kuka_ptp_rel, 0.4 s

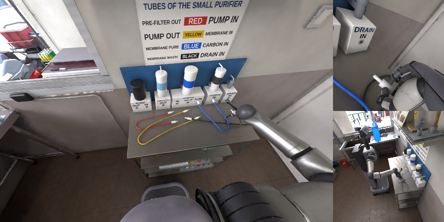R joints 151 99 19 108 38 68 -76, 459 -468 68, 31 7 -95, 31 -95 3, 1, tips 16 31 89, 15 51 91, 5 38 53, -9 36 47. Torso joints 722. Base. Head -8 52. Camera 124 -13 608, 61 -8 -79, -14 -99 0

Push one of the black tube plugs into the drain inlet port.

PTP_REL {A1 -21.37, A2 -24.86, A3 2.16, A4 -20.05, A5 15.68, A6 -16.18, A7 19.87}
GRIP(0.0)
